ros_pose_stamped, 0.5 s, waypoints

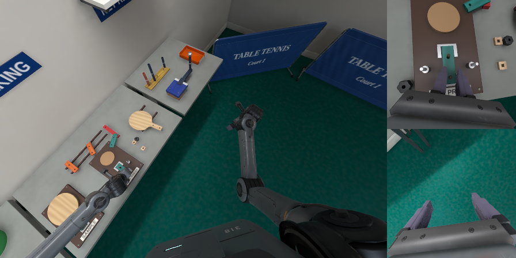R 472 -356 95, 17 9 -98, 37 -93 -2, 94. L 358 379 46, 44 22 -87, 50 -87 3, 23. Base. Camera 214 -14 864, 35 -9 -93, -24 -97 0
right_pose: {position: {x: 0.4724, y: -0.3556, z: 0.0954}, orientation: {x: -0.978, y: -0.185, z: -0.090, w: 0.029}}
right_gripper: {position: 0.0940}
left_pose: {position: {x: 0.3580, y: 0.3793, z: 0.0465}, orientation: {x: -0.933, y: -0.253, z: -0.249, w: 0.052}}
left_gripper: {position: 0.0235}
base: {forward: 0.0000, left: 0.0000, turn_left: 0.000}

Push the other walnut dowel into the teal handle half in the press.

right_pose: {position: {x: 0.4725, y: -0.3553, z: 0.0952}, orientation: {x: -0.978, y: -0.185, z: -0.090, w: 0.029}}
left_pose: {position: {x: 0.3592, y: 0.3807, z: 0.0668}, orientation: {x: -0.934, y: -0.250, z: -0.246, w: 0.064}}
left_gripper: {position: 0.0000}
base: {forward: -0.0001, left: 0.0001, turn_left: 0.000}
